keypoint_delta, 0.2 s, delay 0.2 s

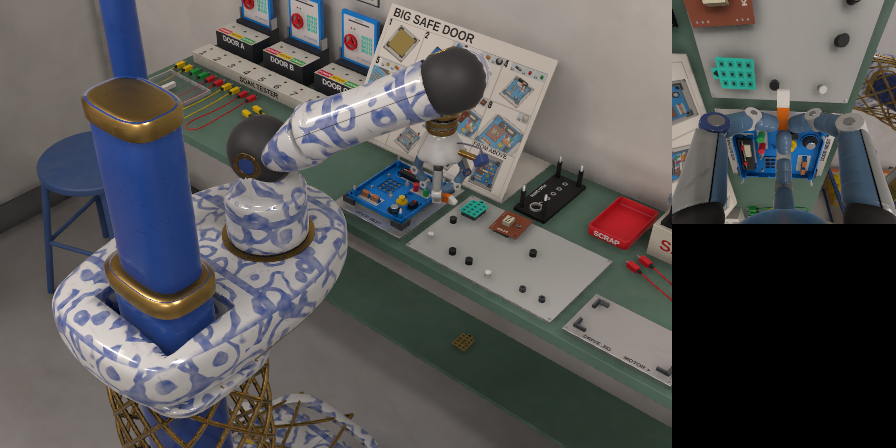R 181 1001 1383, 1 100 -1, -94 1 -34, 10, tips 0 -15 132, 11 7 132, -9 5 131. Base. Camera 1061, -1 61 79, 100 2 0

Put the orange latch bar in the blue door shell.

R452516557489500499507500507t500505497i497494498m501500499 B500500500
